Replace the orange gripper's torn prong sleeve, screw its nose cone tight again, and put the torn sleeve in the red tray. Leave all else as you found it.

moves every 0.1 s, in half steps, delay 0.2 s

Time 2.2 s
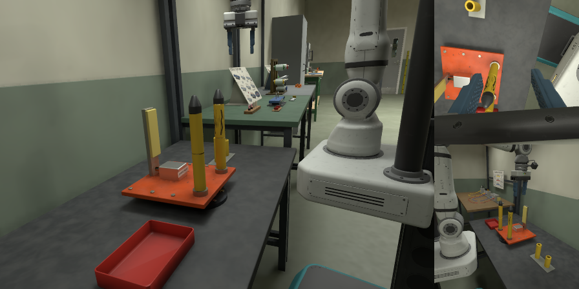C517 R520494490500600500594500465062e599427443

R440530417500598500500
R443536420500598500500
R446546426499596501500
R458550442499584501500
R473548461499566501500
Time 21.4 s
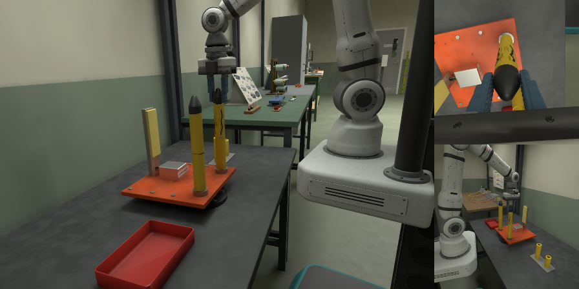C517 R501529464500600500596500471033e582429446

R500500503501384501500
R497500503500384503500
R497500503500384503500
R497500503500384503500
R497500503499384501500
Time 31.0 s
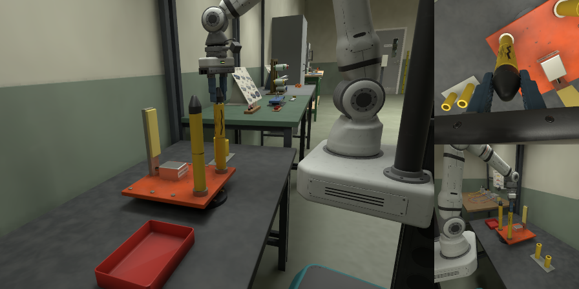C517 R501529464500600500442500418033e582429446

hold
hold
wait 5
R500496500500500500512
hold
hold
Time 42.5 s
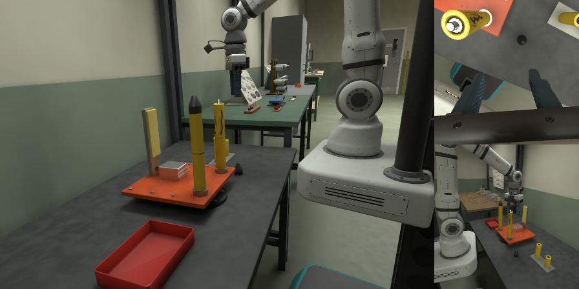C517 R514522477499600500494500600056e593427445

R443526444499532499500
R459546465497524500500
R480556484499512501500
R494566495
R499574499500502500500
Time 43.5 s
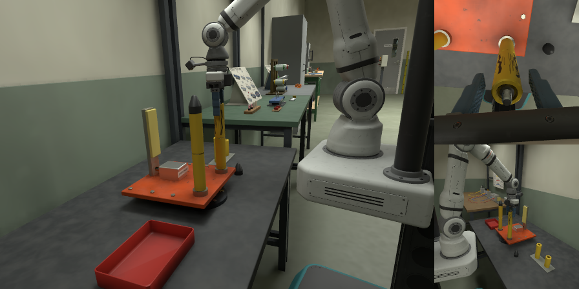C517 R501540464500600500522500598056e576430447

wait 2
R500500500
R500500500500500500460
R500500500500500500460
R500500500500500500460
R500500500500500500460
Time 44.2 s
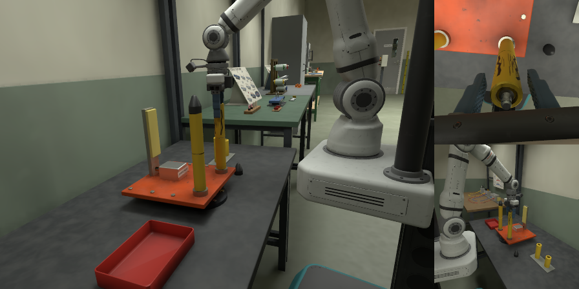C517 R501540464500600500522500598044e576430447

R500500500500500500465
hold
R500484500
R500458500
R500428500
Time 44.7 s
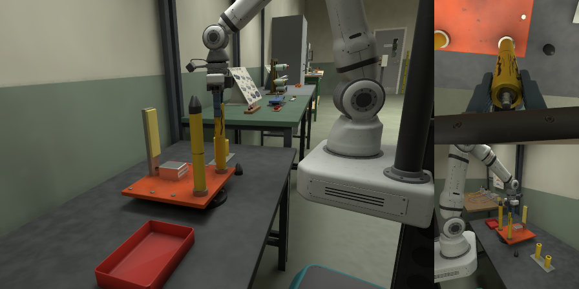C517 R501540464500600500522500598033e577430447

R501408499
R501398499
R500396500
R499402499500498500500
R496414496
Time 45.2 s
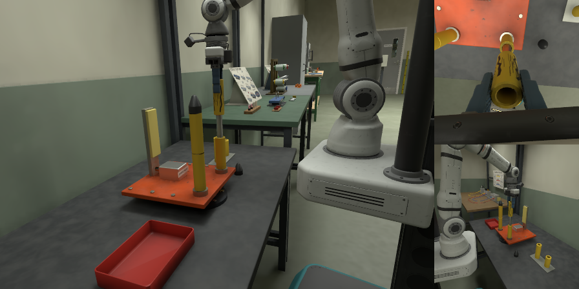C517 R501516464500600500522500598033e587428445

R477430484500494500500
R449446467499488499500
R423470450499486499500
R411498440500484500500
R413524435499484501500
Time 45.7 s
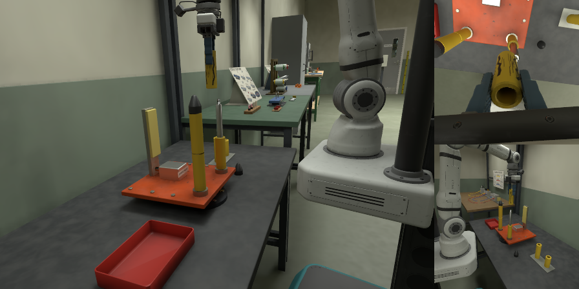C517 R491499458500600500514500599033e582428445

R418544432499484501500
R429556429499484501500
R438564426500484503500
R449570423499484501500
R456574421500484500500
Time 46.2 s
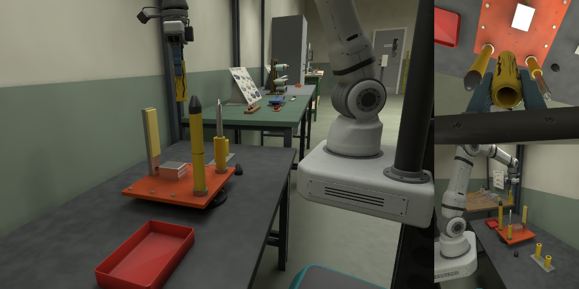C517 R471510440500600500500500600033e562434441

R464576418500484500500
R474576416499484501500
R483576416499484501500
R490576414499484501500
R494576412499484501500
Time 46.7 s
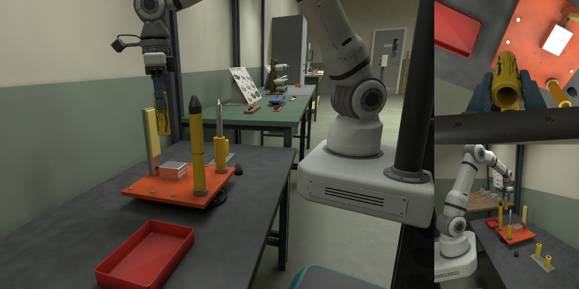C517 R462530418500600500485500599033e549441433

R501576414500484500500
R505576415500484500500
R510578416500484500500
R514580420499484501500
R516586427499484501500
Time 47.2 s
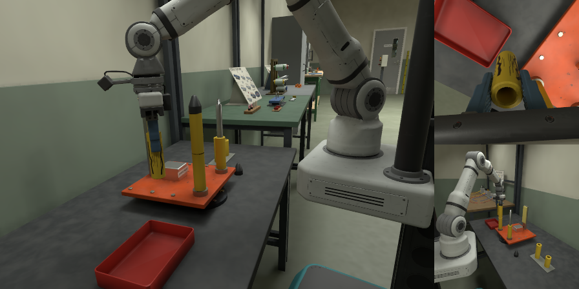C517 R462551395500600501470499596033e540449422

R515582443500486500500
R509570464500490500500
R505546483499494501500
R503520494
R501502499500498500500
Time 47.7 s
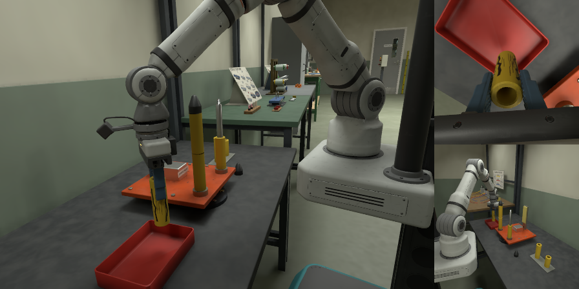C517 R465570383500600500460500592033e535457413

hold
hold
R501526501
R501550501
R499566501
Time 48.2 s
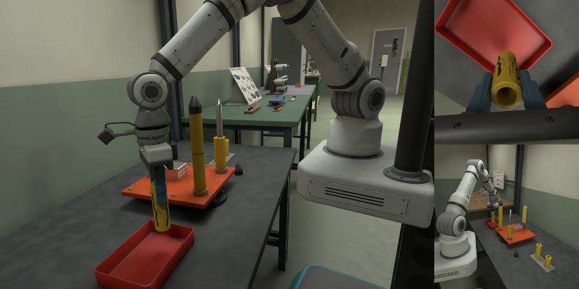C517 R465572382499600500459500591033e534458412

R497562500
R500548500
R501530499
R503512500
R500508500
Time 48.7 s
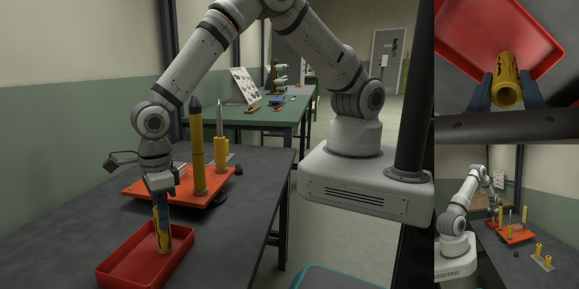C517 R465586383500600500459499591033e529465410

R500508500
hold
R500508500500500500529
hold
hold
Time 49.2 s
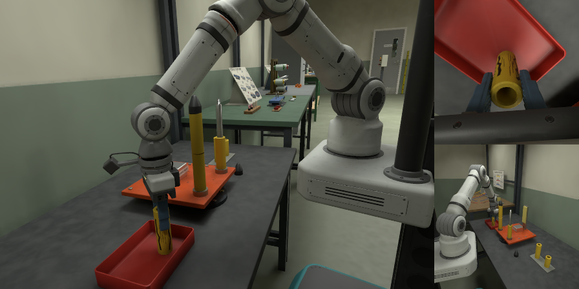C517 R465586383500600500459500591035e528465410

hold
hold
hold
R500494500
R501472501
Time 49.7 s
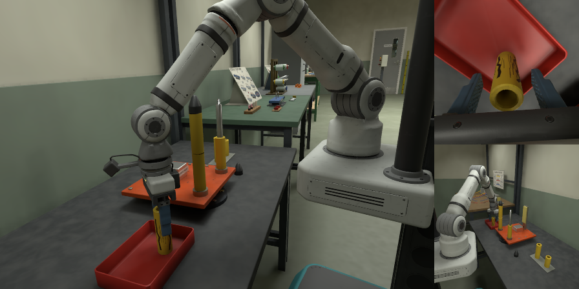C517 R465587383500600500459500591062e528465410

R501446501
R501432501
R500428503500502500500
R501424520499508499500
R500420538499514499500
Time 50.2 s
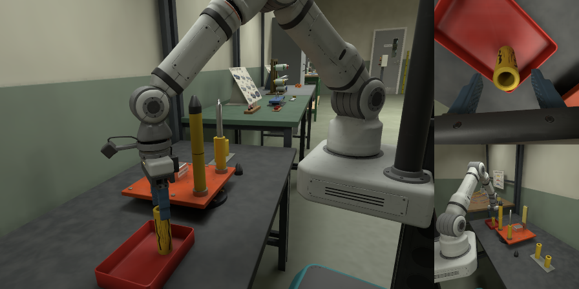C517 R465574383499600500460500592062e533459412

R498416555500518500500
R495414564501520499500
R493414572501522499500
R490422581500522500500
R488434590500520500500
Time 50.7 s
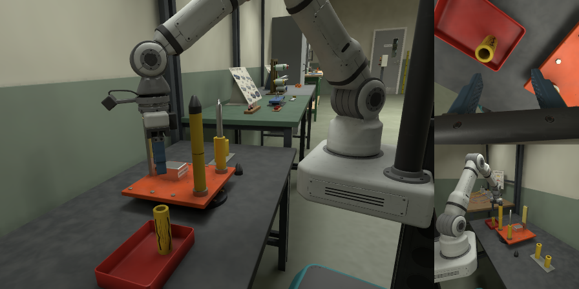C517 R464552397500600500475500597062e542448423

R488448598500520500500
R491466606501520499500
R498482610501522499500
R506496612500522500500
R511504611501520501500
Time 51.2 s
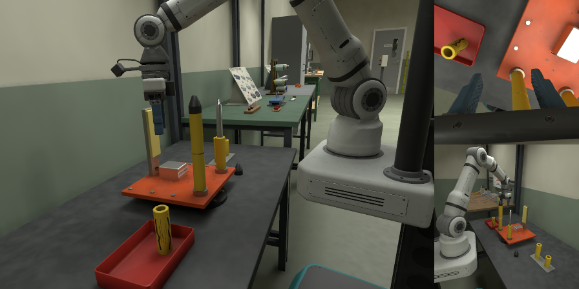C517 R462540423500600499494501600062e546443435

R517510611501520501500
R524516609501520499500
R527520609501522499500
R529522606503522500500
R534522605501520501500
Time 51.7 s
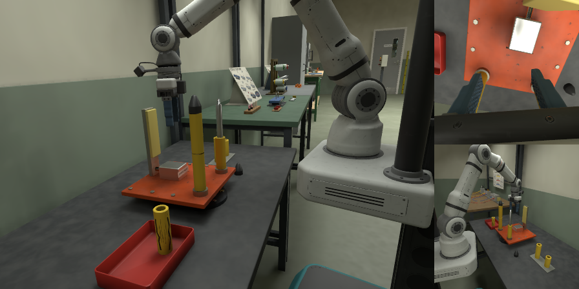C517 R467543453500600499513501599062e549441446

R536522605500520500500
R539522605500522500500
R541524603501522499500
R542524602501520499500
R545526602501520499500
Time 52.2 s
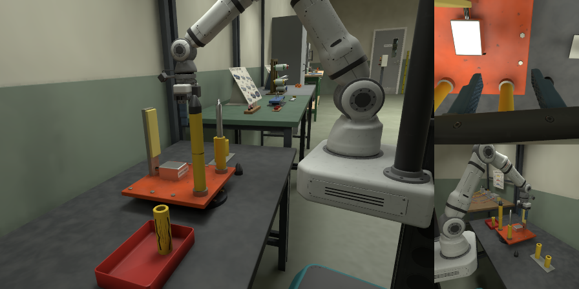C517 R477549480500600499532501595062e552440457

R545526602501520501500
R546526600501520501500
R548530599501522499500
R546534597501522499500
R546542595500520500500
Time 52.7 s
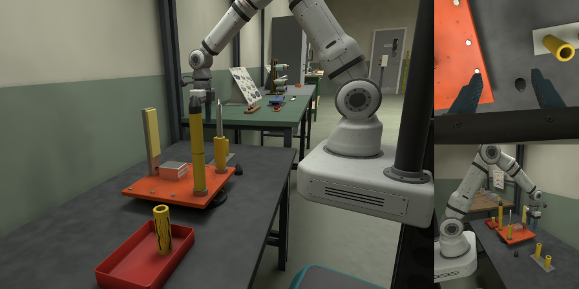C517 R489556507500600499550501587062e554442469

R544548585501520501500
R533550561501516499500
R518546536501512499500
R508528515
R503510503
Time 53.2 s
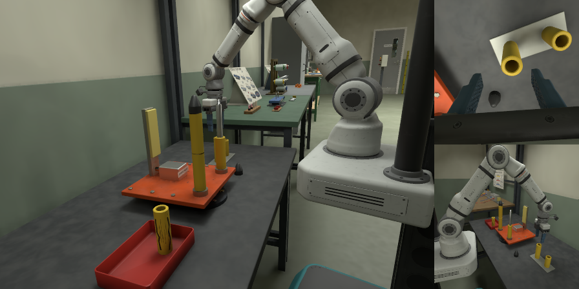C517 R499568525500600499563500578062e553448481

hold
R499500499
R500504500
R500520500
R501540499
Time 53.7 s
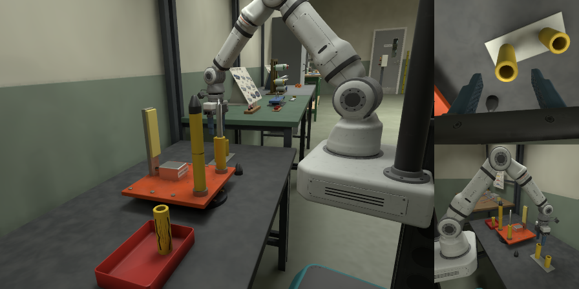C517 R499570526500600500563500578062e552449482

R500556497
R500558497
R501548499
R501532499
R500516500
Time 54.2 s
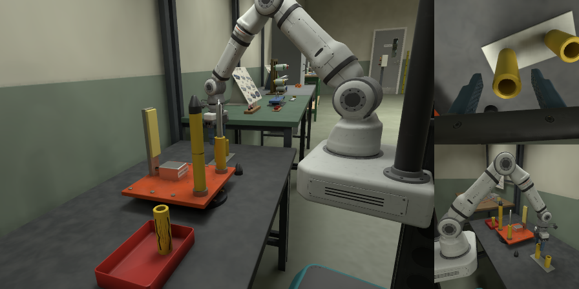C517 R499583525500600500563500578062e547454486

hold
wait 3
R501500499500502500460
R501500499500502500460
R500498500500500500460
hold
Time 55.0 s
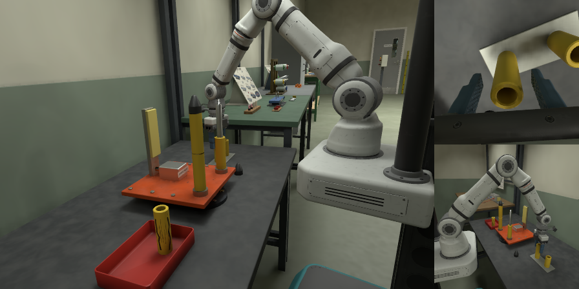C517 R500585525500600500564500577062e546455487

R500500500500500500460
R500500500500500500460
R500500500500500500465
hold
R500496500
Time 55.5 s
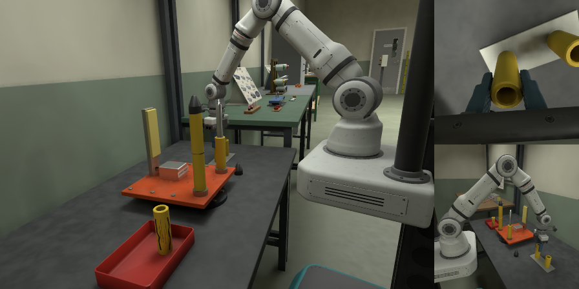C517 R499585525500600500564500577034e546455487

R500474500
R501446499
R503422497500498500500
R501408493500494500500
R501402479500490500500
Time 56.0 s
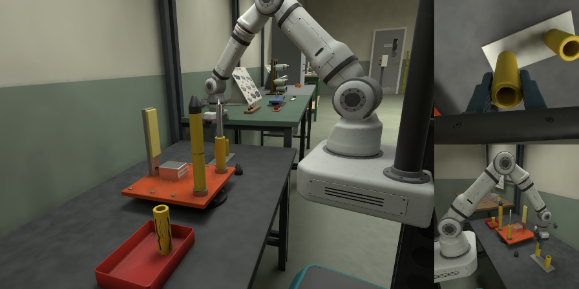C517 R500575525500600500563500577033e550450483

R500398462500488500500
R502400450500486500500
R502402445500484500500
R502406442499484499500
R502404442499486499500
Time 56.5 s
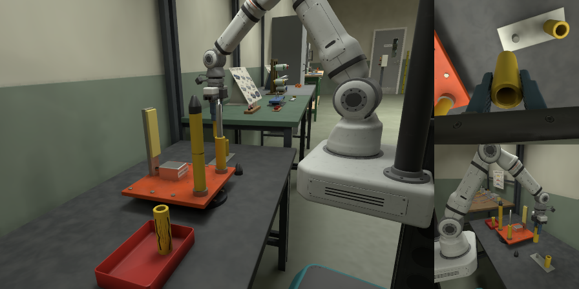C517 R500549515500600501554500584033e562438470

R502406442500486500500
R501406441500486500500
R501408438499484499500
R500410435497484500500
R502412431499486501500
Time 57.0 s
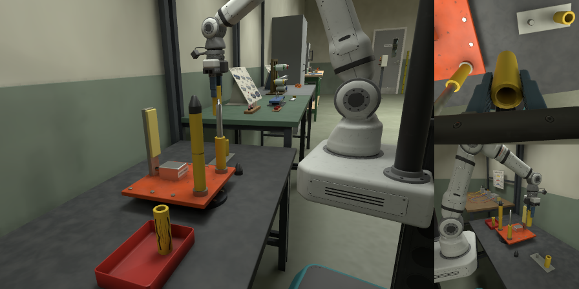C517 R500524500500600501542499591033e575431457

R503414426500486500500
R503424421499484499500
R501438414499484499500
R502462409500486500500
R504488411500488500500
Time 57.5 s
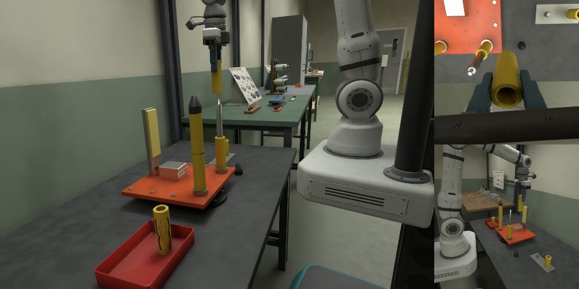C517 R500504480500600500529500596033e586428447

R502516431497490500500
R500532456497492500500
R499526480
R500510494
hold
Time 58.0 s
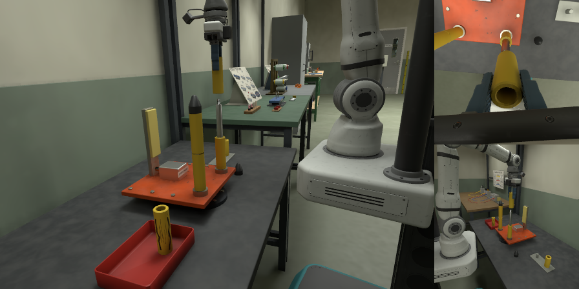C517 R501506464500600500521500598033e590427445

hold
R500516500
R500532500
R500536500
R500530500
R500528500
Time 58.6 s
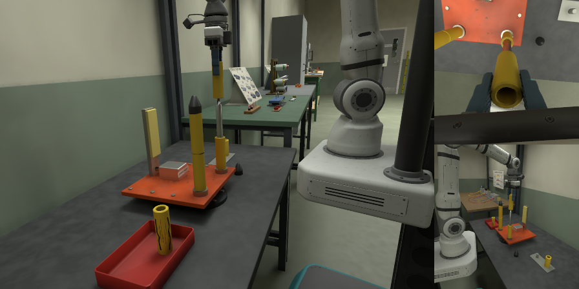C517 R501511464500600500521500598033e588428445

R500532500
R500546500
R500562500
R500572500
R500574500
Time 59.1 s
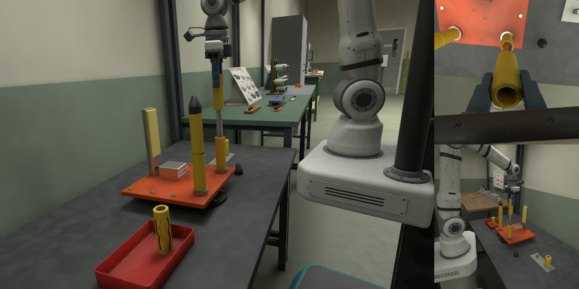C517 R501521464500600500521500598033e585428446

R500568500
R500558500
R500542500
R500526500
R500512500
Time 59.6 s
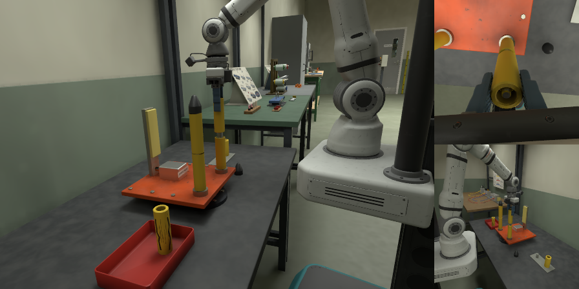C517 R501539464500600500521500598033e577430447

hold
hold
R500506500500500500529
hold
hold
hold
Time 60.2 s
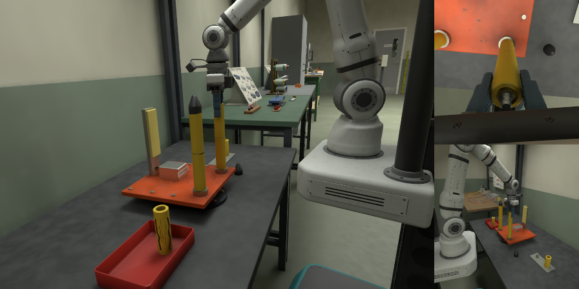C517 R501541464500600500521500598037e576430448

hold
hold
R500498500
hold
R500484500
R500458500
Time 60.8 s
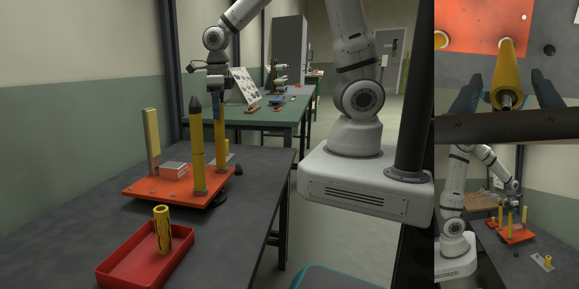C517 R501541464500600500521500598062e576430448

R501436499
R501422499
R509426505500494500500
R520436516500486500500
R539456531500478500500
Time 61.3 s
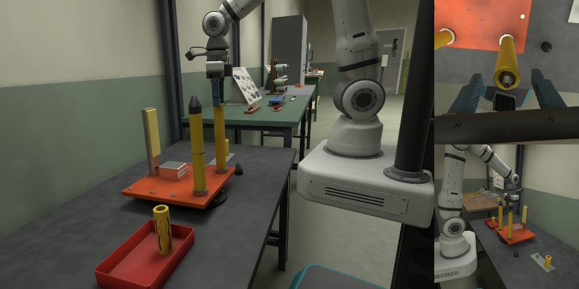C517 R501527464500600500521500598062e584428446

R555476546500470500500
R562506557501466499500
R556542560501464499500
R544572555501462499500
R532590548500460500500
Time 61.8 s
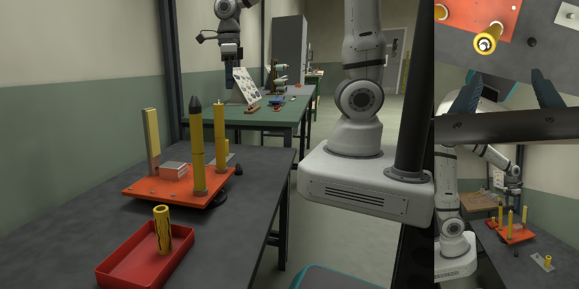C517 R513521475500600500497500600062e594427445

R520598540500460500500
R513602533501462499500
R508604529503462500500
R502604527501462501500
R499604524501462501500
